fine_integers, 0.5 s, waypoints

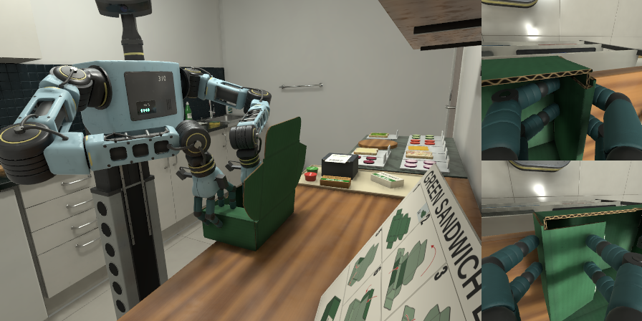R 431 -117 931, 0 33 -94, 0 94 33, 51, tips 19 -33 131, 19 35 131, -19 35 131, -19 -32 131. L 429 100 892, 0 33 -94, -2 94 33, 3, tips 18 11 128, 19 -8 127, -19 -8 127, -19 11 129. Base. Camera 860 -671 1247, -52 81 -25, 85 53 -6
43127,-11714,93075,-48,30950,5333,5141,1875,-3282,13084,1857,3480,13097,-1857,3532,13129,-1857,-3172,13106,42880,9953,89180,-251,30931,5288,292,1824,1101,12834,1857,-811,12681,-1857,-837,12691,-1857,1070,12866,0,0,0

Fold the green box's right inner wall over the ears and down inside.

43147,-12303,90956,-24,31328,2479,3509,1875,-2605,12992,1857,2523,13001,-1857,2577,13034,-1857,-2131,12996,42901,9940,88927,-255,30930,5402,0,1826,-1394,11136,1857,1295,11677,-1857,1368,11590,-1857,-2626,9570,-1,-1,-2
